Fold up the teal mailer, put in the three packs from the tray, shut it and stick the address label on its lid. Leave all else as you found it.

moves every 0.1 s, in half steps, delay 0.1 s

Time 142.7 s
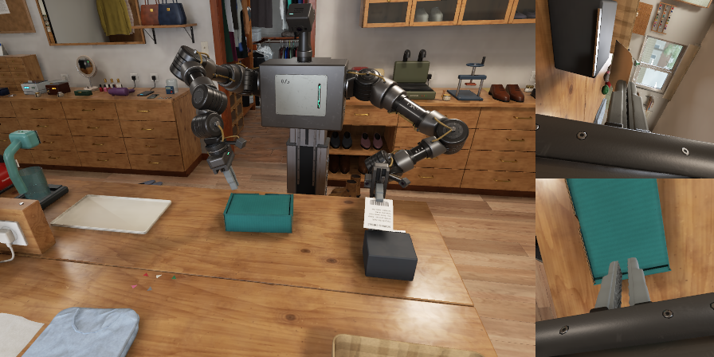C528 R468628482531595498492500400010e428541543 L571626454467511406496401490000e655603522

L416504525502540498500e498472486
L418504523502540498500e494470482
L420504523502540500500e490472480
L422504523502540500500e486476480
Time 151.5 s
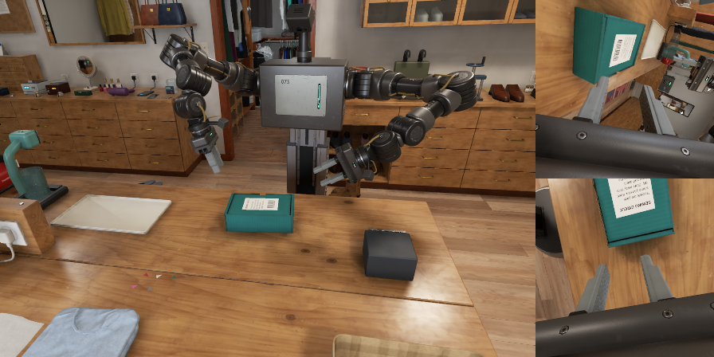C528 R455615491531595498492500400040e418532554 L533618477412547507453412504040e644562508

hold
hold
hold
hold
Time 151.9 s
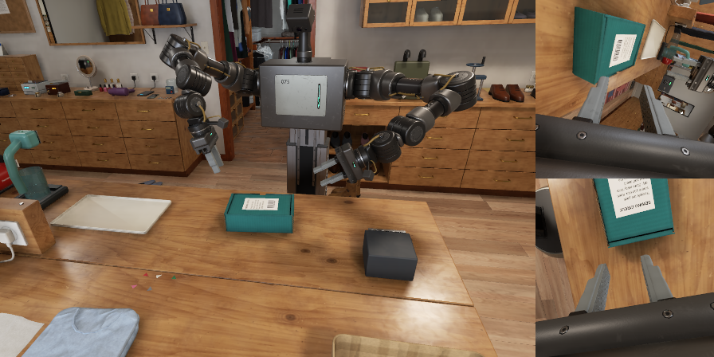C528 R455615490531595498492500400040e418532554 L533618477412547507453412504040e644562508

hold
hold
hold
hold
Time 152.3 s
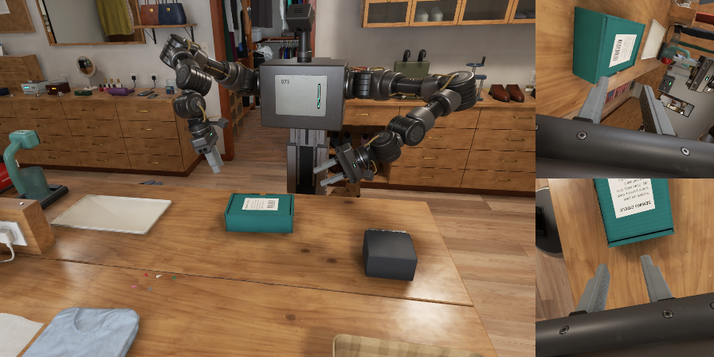C528 R455615490531595498492500400040e418532554 L533618477412547507453412504040e644562508

done
